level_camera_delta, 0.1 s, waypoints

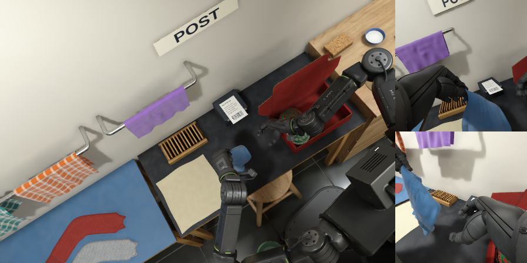R 7 1312 446, -48 78 -39, -66 -3 75, 42, tips 12 12 104, 18 67 105, 3 66 105, -11 67 102, -23 69 92. L -128 1221 371, 12 85 52, 58 36 -73, 0, tips 12 -37 105, 19 -44 106, 2 -41 106, -11 -38 102, -24 -40 92. Base. Camera 1502, -18 92 35, 98 19 0

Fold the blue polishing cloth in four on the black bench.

R505526497486509513499t500501500i500500499m500501500r500499500l500499500 L500444504480511531500t504473488i498518493m502507496r500499500l500500500 B500500500
